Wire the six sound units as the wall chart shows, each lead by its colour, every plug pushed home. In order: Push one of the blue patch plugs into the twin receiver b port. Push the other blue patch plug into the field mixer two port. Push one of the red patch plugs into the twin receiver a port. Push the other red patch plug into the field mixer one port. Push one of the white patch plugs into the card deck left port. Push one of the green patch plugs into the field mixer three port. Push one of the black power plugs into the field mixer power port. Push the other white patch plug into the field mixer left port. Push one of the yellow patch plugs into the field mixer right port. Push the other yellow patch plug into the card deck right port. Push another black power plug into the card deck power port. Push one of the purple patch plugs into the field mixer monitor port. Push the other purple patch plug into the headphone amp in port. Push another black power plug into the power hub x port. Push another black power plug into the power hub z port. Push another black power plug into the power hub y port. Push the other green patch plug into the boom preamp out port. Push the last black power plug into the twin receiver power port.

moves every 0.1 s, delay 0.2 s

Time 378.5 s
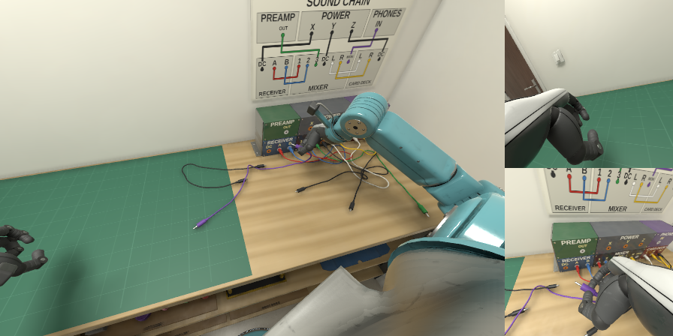C545 R538593359446584500536523590000t519540604i518559606m507545562e609576296 L391598290503588547576529441012t517472607i517434608m506456574e390582183 E467545

R530504511496526500500
R531504512497525500500
R532504513497525500500
R534504514497525501500t503522484i505477483
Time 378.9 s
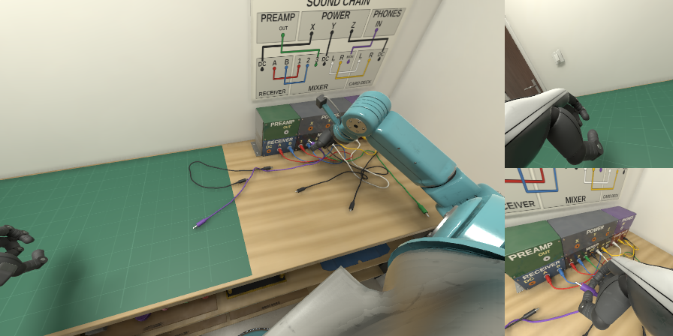C545 R552595364450585518571528565000t519540604i518560607m507545562e609578295 L391598290503588547576529441012t517472607i517434608m506456574e390582183 E467545

R536505516498524501500t503520487i505479485e500499501
R539506519498523501500t502516490i504482488m500501499e500497502
R543507522498519501500t502513493i503485491m500501498e501497502
R546510526499513500500t502511495i503487493e502497501
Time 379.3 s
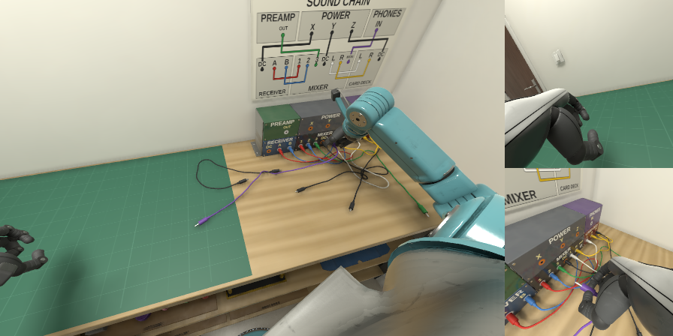C545 R566596370457585531587531538000t519540604i518560607m507545562e608578296 L391598290503588547576529441012t517472607i517434608m506456574e390582183 E467545

R548514531500507500500t502514492i503485490m500499500e502495502
R548518535500503500500t502517490i502482488m500499501e501493504
R542525537t503520487i499480485e498493510
R534534539t504522485i503478484m500500501
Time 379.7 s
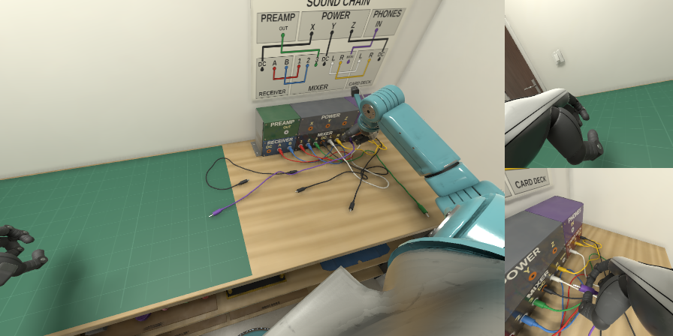C545 R588602384462585537593533518000t518539605i522559607m507545561e608577297 L391598290503588548576529441012t517472607i517434608m506456574e390582183 E467545

R523536537t505524482i506476481
R513533530i505476482
R505527521
R501520514t504524483
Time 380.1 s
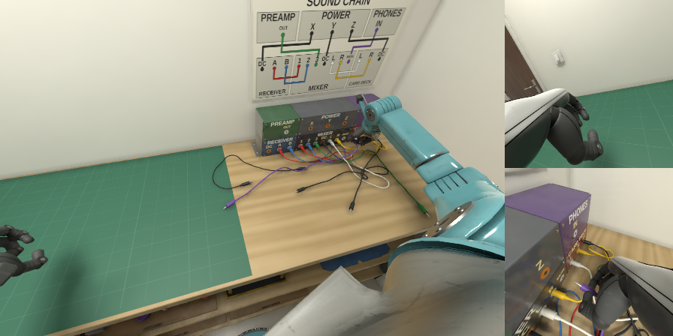C545 R601615399462585537593534517000t519539604i518559606m507545562e605574303 L391598289503588547576529441012t517472607i517434608m506456574e390582183 E467545

R500513510
R499507506t503522485i506477483
R499504503t502520487i505480487m500501499
R500502501501500499500t501517490i504483490m500501498
